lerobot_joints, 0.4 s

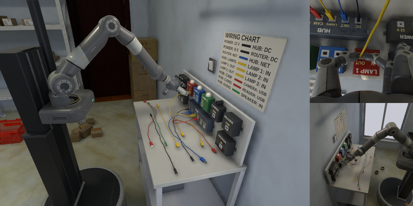R joints -33 42 -10 100 44 -19 -109, 783 277 175, 79 12 -60, -17 99 -3, 8, tips 0 -18 158, 30 107 171, 0 13 160, -30 94 177. Torso joints 780. Camera 507 -860 671, 4 89 -45, 100 -4 -1
{"j1.pos": -33.3, "j2.pos": 42.3, "j3.pos": -9.6, "j4.pos": 100.4, "j5.pos": 43.5, "j6.pos": -19.1, "j7.pos": -108.8, "grip.pos": 5, "thumb_x.pos": 0.0, "thumb_y.pos": -18.3, "thumb_z.pos": 158.0, "index_x.pos": 30.3, "index_y.pos": 107.4, "index_z.pos": 170.7, "middle_x.pos": 0.0, "middle_y.pos": 13.2, "middle_z.pos": 160.4, "ring_x.pos": -30.3, "ring_y.pos": 93.9, "ring_z.pos": 176.8, "t1.pos": 779.8}

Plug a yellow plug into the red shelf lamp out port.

{"j1.pos": -33.4, "j2.pos": 42.4, "j3.pos": -9.7, "j4.pos": 100.3, "j5.pos": 43.6, "j6.pos": -18.8, "j7.pos": -108.8, "grip.pos": 8, "thumb_x.pos": 0.0, "thumb_y.pos": -21.4, "thumb_z.pos": 158.1, "index_x.pos": 30.3, "index_y.pos": 107.2, "index_z.pos": 170.6, "middle_x.pos": 0.0, "middle_y.pos": 15.2, "middle_z.pos": 160.5, "ring_x.pos": -30.3, "ring_y.pos": 94.1, "ring_z.pos": 176.4, "t1.pos": 779.8}
